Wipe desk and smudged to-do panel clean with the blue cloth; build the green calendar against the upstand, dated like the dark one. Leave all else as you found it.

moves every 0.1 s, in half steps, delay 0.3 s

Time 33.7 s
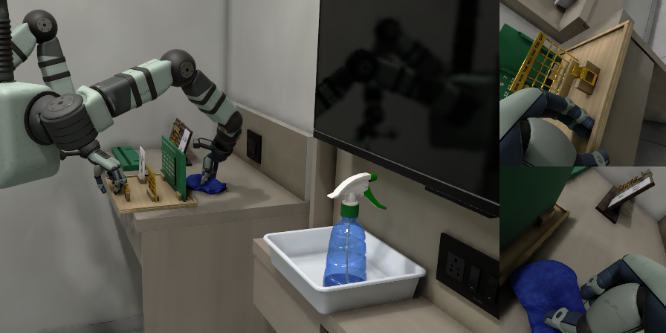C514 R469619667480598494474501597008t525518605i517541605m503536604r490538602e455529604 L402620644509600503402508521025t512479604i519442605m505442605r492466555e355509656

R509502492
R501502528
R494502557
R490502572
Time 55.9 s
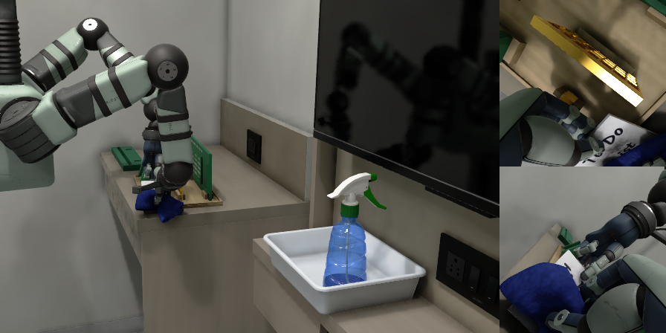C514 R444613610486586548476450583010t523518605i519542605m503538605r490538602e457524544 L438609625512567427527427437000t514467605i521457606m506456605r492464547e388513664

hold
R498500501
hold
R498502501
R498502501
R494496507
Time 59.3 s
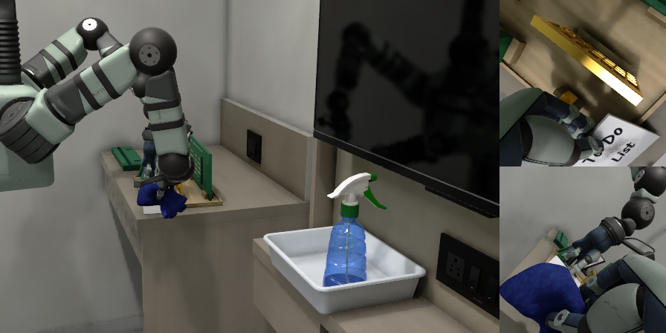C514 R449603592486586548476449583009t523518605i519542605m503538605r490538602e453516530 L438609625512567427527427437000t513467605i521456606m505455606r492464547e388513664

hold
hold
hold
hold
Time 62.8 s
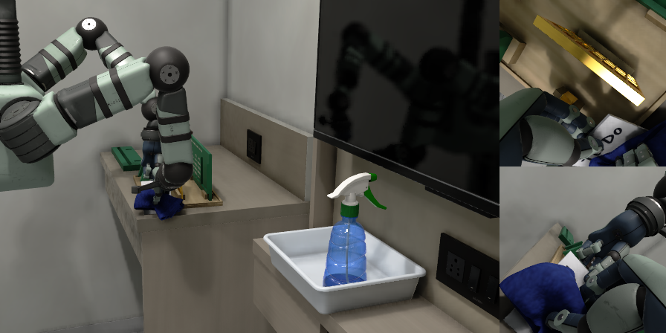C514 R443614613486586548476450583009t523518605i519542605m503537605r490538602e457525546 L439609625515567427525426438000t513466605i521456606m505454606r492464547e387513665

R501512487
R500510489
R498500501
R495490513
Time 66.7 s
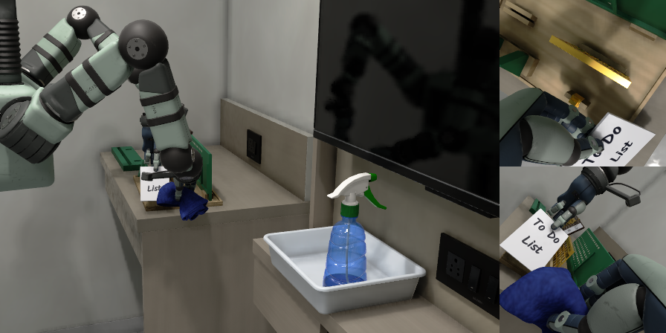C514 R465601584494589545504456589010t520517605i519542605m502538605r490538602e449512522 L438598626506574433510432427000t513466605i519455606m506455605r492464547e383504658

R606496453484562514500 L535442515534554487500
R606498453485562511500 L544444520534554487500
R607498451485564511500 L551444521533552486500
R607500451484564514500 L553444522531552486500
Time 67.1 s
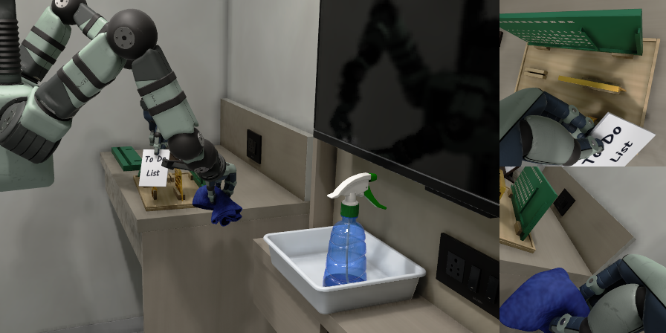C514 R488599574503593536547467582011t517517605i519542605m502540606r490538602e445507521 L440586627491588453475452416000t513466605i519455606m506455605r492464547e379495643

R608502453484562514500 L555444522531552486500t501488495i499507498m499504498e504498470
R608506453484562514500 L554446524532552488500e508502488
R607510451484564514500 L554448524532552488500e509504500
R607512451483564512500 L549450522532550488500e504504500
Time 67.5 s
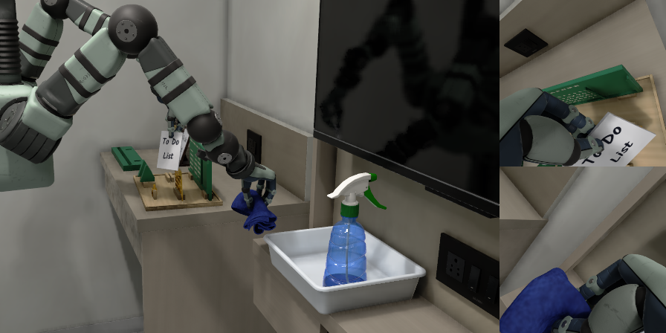C514 R511599563508597524581480555012t514516605i519541605m504541606r490538602e445505528 L451575632486597480441476423000t513466605i519455606m506455605r492464547e377492630

R607514451483564512500t503529492 L540458517526540489500e501500497
R604518452486560513500 L527468512518530492500
R583530461490550511500 L512484508509516496500
R557544471491536508500
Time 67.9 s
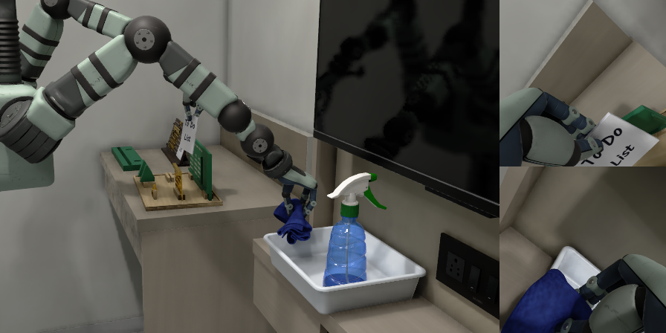C514 R534601553506599510598492516012t511516605i519540605m504541607r489539602e450512538 L463564638492599507415497447000t513466605i520456606m505455605r492464547e378492628

R526552484495520502500t506529492 L496498502
R505552496
R496550500
R496544500
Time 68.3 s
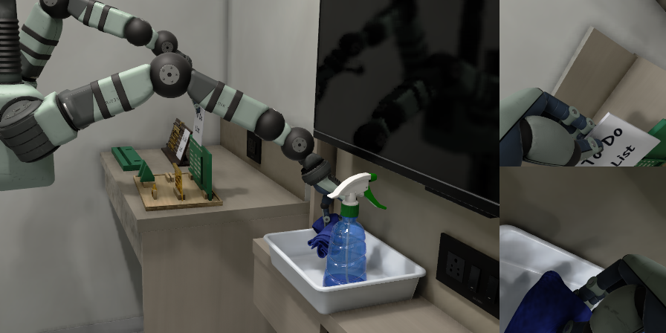C514 R552607545500600501598500481012t508516605i518538604m504541607r489540603e460530544 L467560640497599517409504460000t513466605i520456606m505455605r492464547e377491628

R498526501
hold
hold
hold
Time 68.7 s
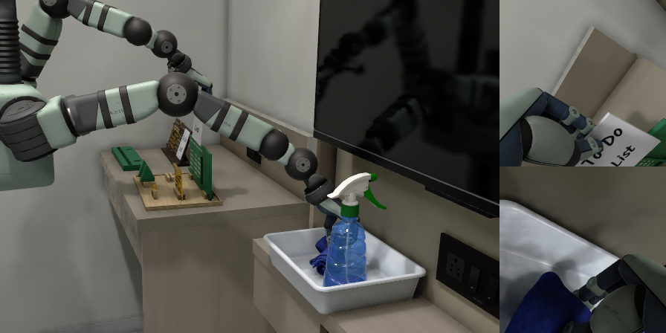C514 R553618544500600501598500478011t508516605i518538604m504541607r489540603e462539544 L467560640497599516409504459000t513466605i520456606m505455605r492464547e377491628

hold
hold
R496496502
R494496501
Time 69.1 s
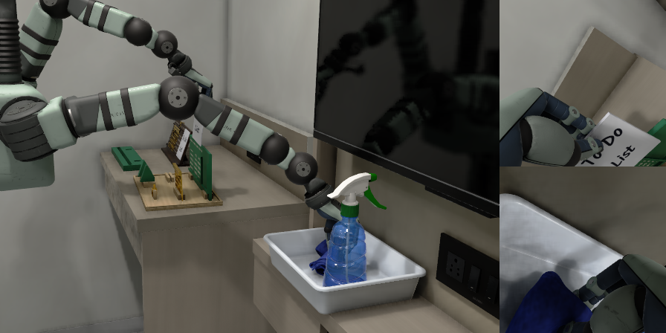C514 R553619544500600501598500478011t508516605i518538604m504541607r489540603e463539544 L467560640497599516409504459000t513466605i520456606m505455605r492464547e377491628

hold
R496496502498500501500
hold
R496498502
hold
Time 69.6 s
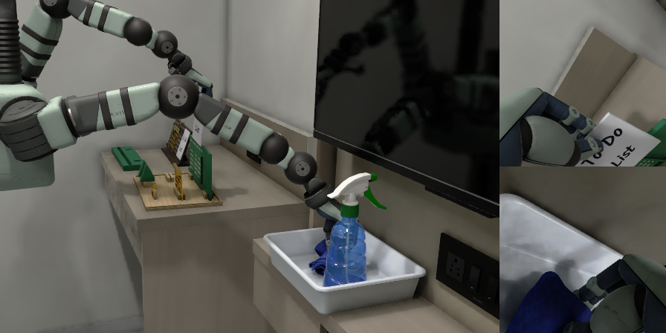C514 R553619544500600501598500478011t508516605i518538604m504541607r489540603e462539544 L467560640497599516409504459000t513466605i520456606m505455605r492464547e377491628

hold
hold
L500516496503504492500e508506509
L504532489506506484500e512508519
L505538487506506484500
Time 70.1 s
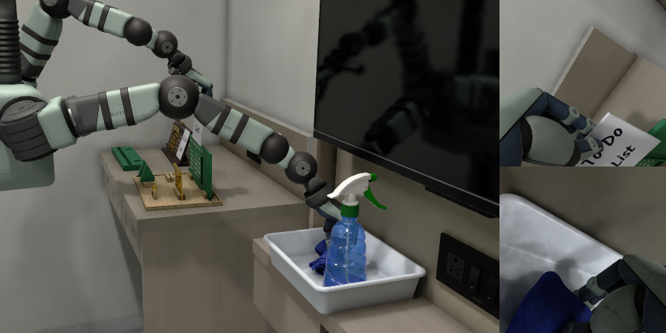C514 R553619544500600500598500478011t508516605i518538604m504541607r489540603e462539545 L467560640497599516409504459000t513466605i520456606m505455605r492464547e377491628

L507534490505506487500
L507530497
L507522501
L505520502
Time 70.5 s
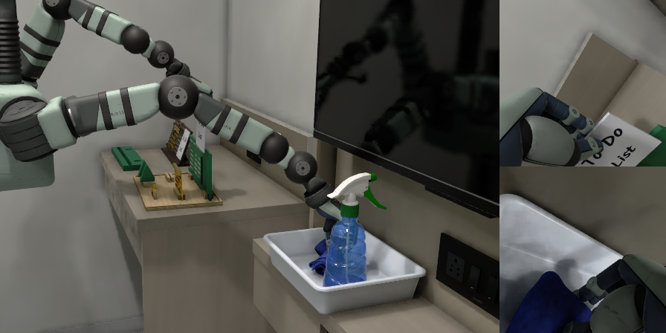C514 R553619544500600500598500478011t508516605i518538604m504541607r489540603e462539545 L468565638505598519408512462000t513466605i520456606m505455605r492464547e379492630

L501520502499502498500
L501514497497510499500
L501506497495516498500
L500506504490514498500
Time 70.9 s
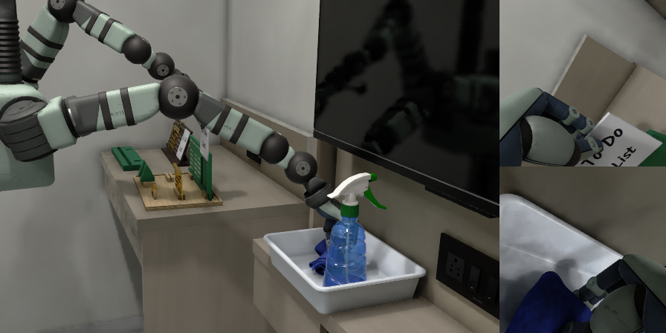C514 R553619544500600500598500478011t508516605i518538604m504541607r489540603e462539545 L470571638509597521408516464000t513466605i520456606m505455605r492464547e382494630

L497512514484508498500
L496520517483502501500
L496522515485498500500
R497498499 L495514509491496500500
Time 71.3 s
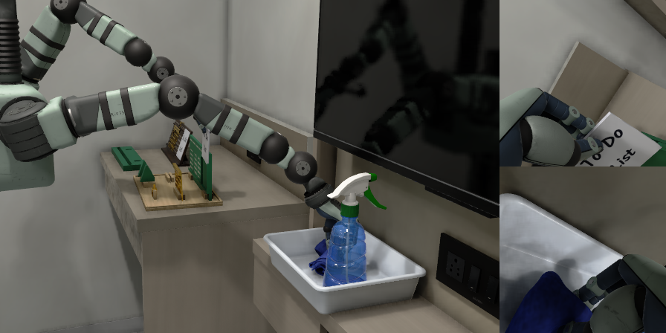C514 R553619544500600500598500478011t508516605i518538604m504541607r489540603e462539545 L471573638511598516405516471000t513466605i520456606m505455605r492464547e382495634

Li498508497m500504499
hold
hold
hold
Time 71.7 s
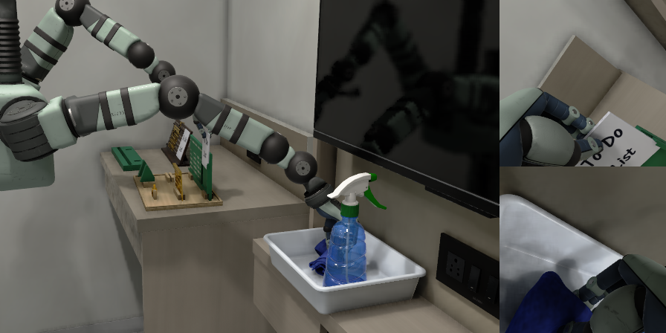C514 R553619544500600500598500478011t508516605i518538604m504541607r489540603e462539545 L471577640511599506406513470000t513466605i520455606m505455605r492464547e382496641

hold
L496516502499500503500
L496534502499498503500
L499544503
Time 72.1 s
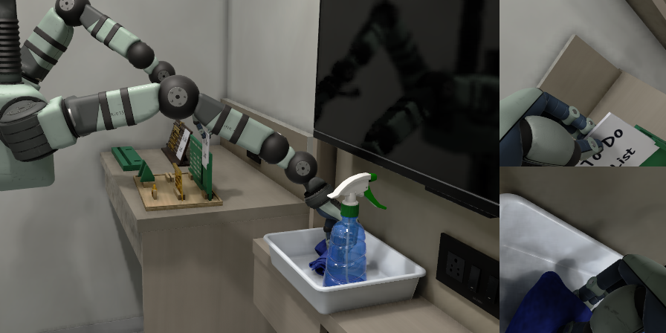C514 R553619544500600500598500478011t508516605i518538604m504541607r489540603e462539545 L471577640511599506406513469000t513466605i520456606m505455606r492464547e382496642

L499540503498498501500
L496524502
hold
hold
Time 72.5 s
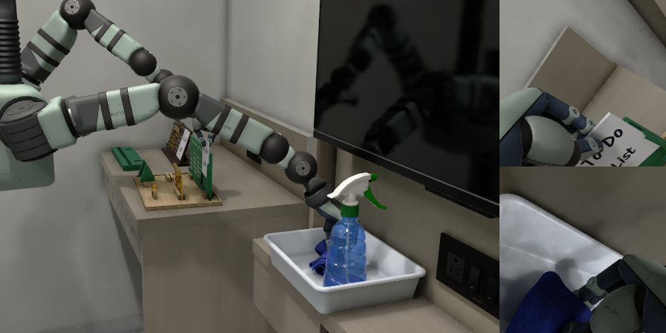C514 R553619544500600500598500478011t508516605i518538604m504541607r489540603e462539545 L471584641510599506406511468000t513466605i520456606m505455606r492464547e385498642

hold
Lt502491497i499506498m500503499
Lt501497499i500502499m500501499
Lt500501500i500499500m500499500
hold
Li499499500m500499500
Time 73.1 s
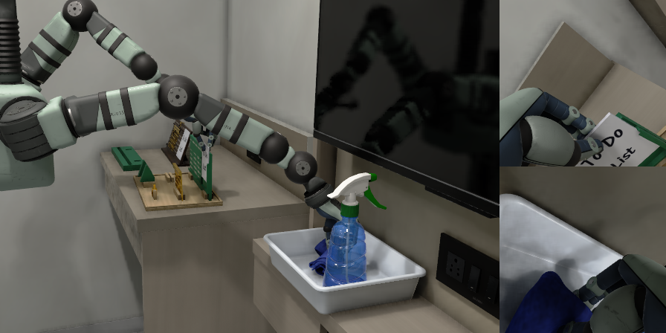C514 R553619544500600500598500478011t508516605i518538604m504541607r489540603e462539545 L471586641509599505406511468000t513467605i520456606m505455606r492464547e387500642

Lt500501500i499499500m500499500
Lt500503500i500497500m500496500
Lt500507499i500491499m500494500r500501502
Li500488499m500493500r500501504
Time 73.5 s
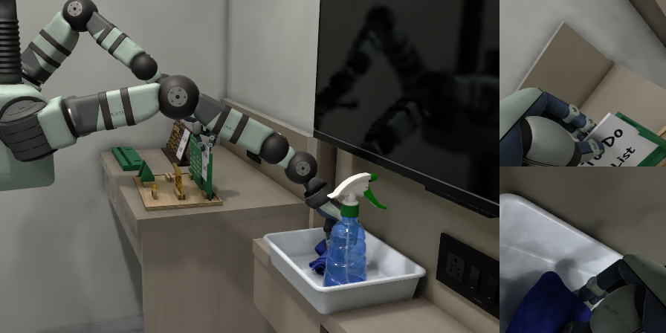C514 R553619544500600500598500478011t508516605i518538604m504541607r489540603e462539545 L471586640509599505406511468002t513469605i520454606m505454606r492464547e387500642

Lt500504500i500493500r500501504
Li500498500r500501505
Lr500501504
L498496501r500501504
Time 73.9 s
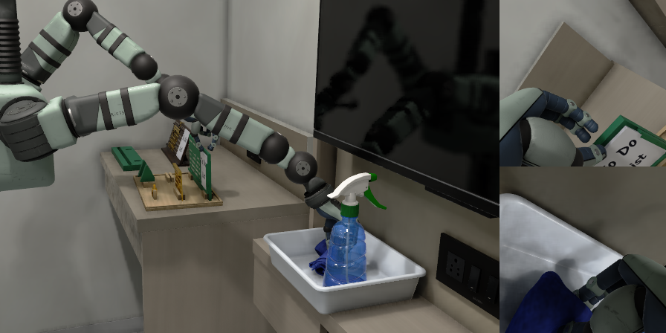C514 R553619544500600500598500478011t508516605i518538604m504541607r489540603e462539545 L471586640509599505406511468015t513474604i520446605m505448606r492465550e387500642

L498480501i500501500
L498464501
L497456499
L496460500
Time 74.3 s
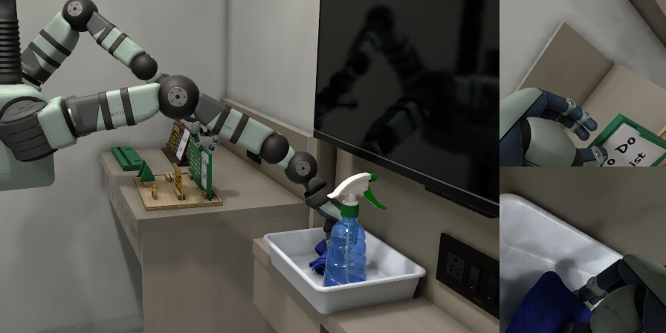C514 R553619544500600500598500478011t508516605i518538604m504541607r489540603e462539545 L471586641509599505406511468017t513475605i520446605m505446606r492466555e387500642

L496476500
hold
L498498501
hold
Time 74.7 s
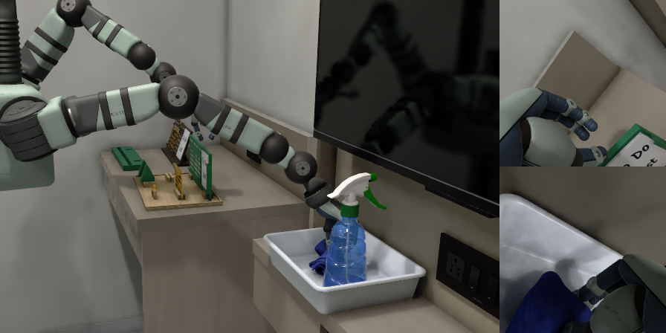C514 R553619544500600500598500478011t508516605i518538604m504541607r489540603e462539545 L471578640510599505406511468016t513475605i520446605m505446606r492466555e383497642

Rt507528492i498489495r500499499 L495498504t500501500i500499500
Rt506519496i499500500m499501499r499507501 L482500523t500504500i500496500m500496500
Rt505501500i501524504m498520501r499519502 L464504548499500503500t500508500i500492500m500492500
Rt505489500i501535502m499530501r500533500 L445506574t500510500i500490500m500489500
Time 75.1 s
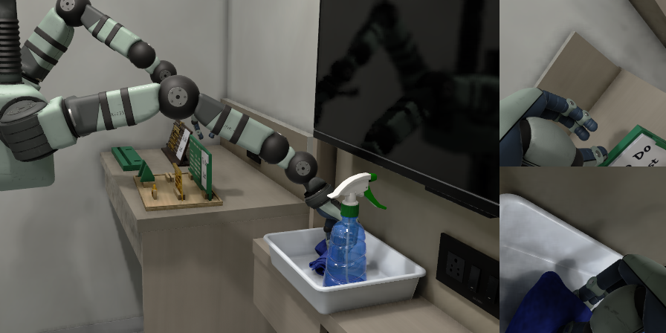C514 R553619544500600500598500478011t508516605i518538604m504541607r489540603e462539545 L471578640509599505406511468016t513475605i520446605m505446606r492466555e383496641

Rt504484499i500533499m500530498r500529499 L435508590t500512500i500489500m500489500
Rt502485499r502518498 L429506597498498501500t500512500i500488500m500489500
Rt501493499i499509497r501508498 L428508599499498503500t500512500i500488500m500489500
Rt500498500m500503499 L429506597499500503500t500512500i500488500m500488500e435512572
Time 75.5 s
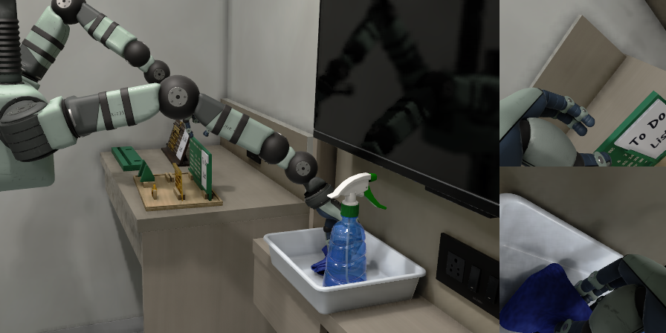C514 R553619544500600500598500478037t512513605i518562609m503562608r488563605e462539545 L463579652508600505406509468033t513483605i520438606m505437606r492466555e377495648

L428508599499500503500t500512500i500489500m500488500
L428508599497498503500t500512499i500489499m500488499
L430508599t500512498i500490499m500488499
L427508597499500503500i500493499
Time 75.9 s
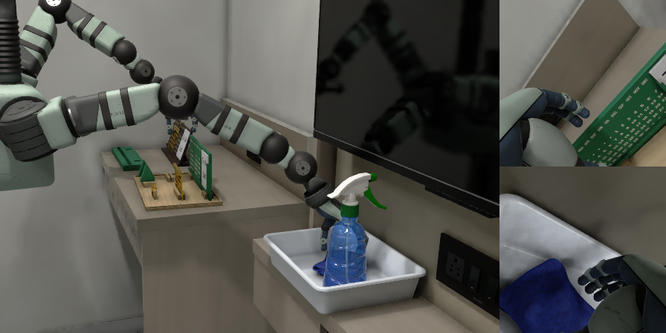C514 R553619544500600500598500478061t513503604i517576605m503576605r489576602e462539545 L448580672507600504406508467061t513497605i520423606m506424606r492466555e364495662

L427508597499500503500i500496499
L430508599
L431510598499498503500
L431518596
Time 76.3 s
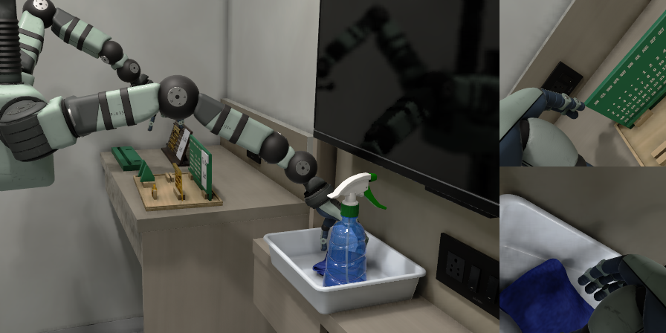C514 R553619544500600500598500478061t513503605i517576605m503576605r489576602e462539545 L433583692505600502406505466081t513510603i520411605m506411605r492466555e348499674

L432526593499500503500
L433538591499500503500
R497496499 L436546587e478546534
R497478499 L437556585499498503500e483550536
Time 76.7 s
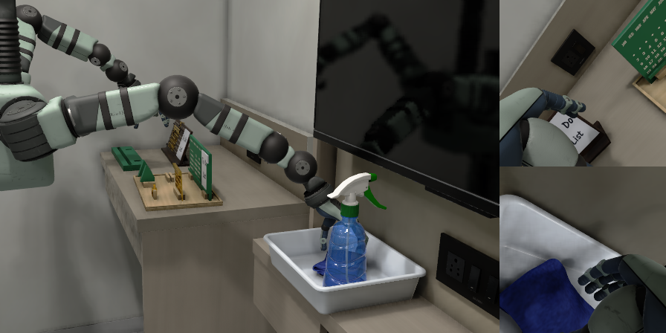C514 R553619544500600500598500478061t513503605i517576605m503576605r489576602e463539545 L419586713503600501406504466081t513511603i520414605m506410605r492466555e336505680

R497458499 L438560584
R497446499 L441560580
R494442501 L443560575499500503500
R475440509500494500500 L453548562
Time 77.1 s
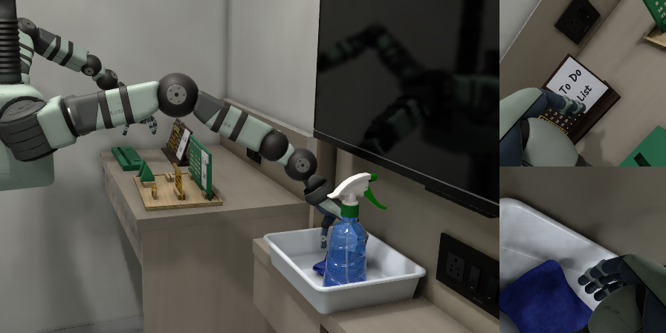C514 R553616545500600500598500478061t513503605i517576605m503576605r489576602e462538545 L406597731502600500406502465081t513511603i520414605m506410605r492466555e330514687

R452440521502488499500 L465534546
R423450534503482501500 L481516521
R403462543501478502500
R393470545500476500500
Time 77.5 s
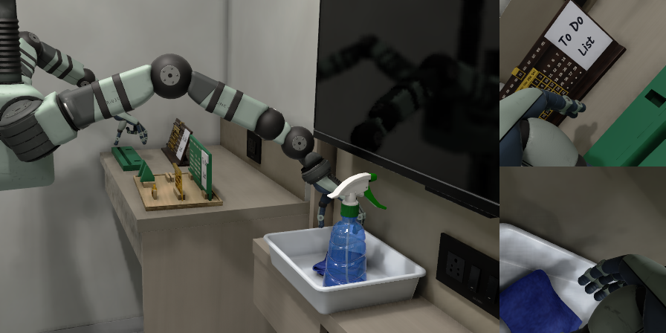C514 R550604546500600500598500481061t513503605i517576605m503576605r489576602e459529545 L395608746500600499406500465081t513511603i520414605m506410605r492466555e329524693

R391472546500474500500
R392474547501474502500
R399476544499476503500
R417478534501480502500
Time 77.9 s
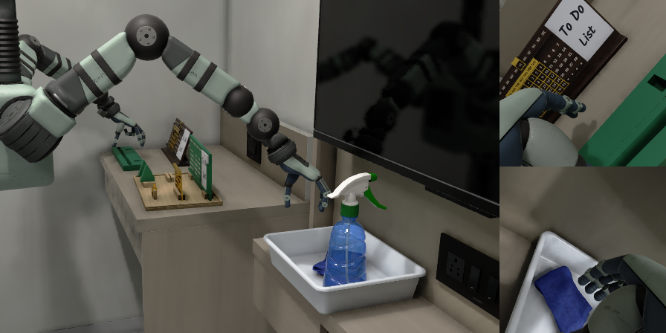C514 R530596555501600500600499496061t513503605i517576605m503576605r489576602e447510547 L394610748500600500406500465081t513511603i520414605m506410605r492466555e329527694

R438484523501486502500
R468492512
hold
R499500498500500500500
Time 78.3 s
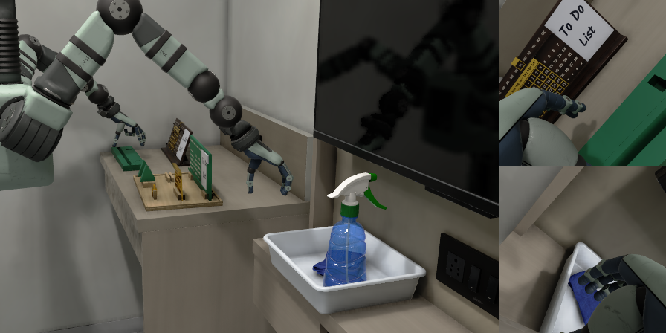C514 R511591563500600500599500512061t513503605i517576605m503576605r489576602e434498549 L394610748500600500406500465081t513511603i520414605m506410605r492466555e330526694

hold
hold
hold
hold
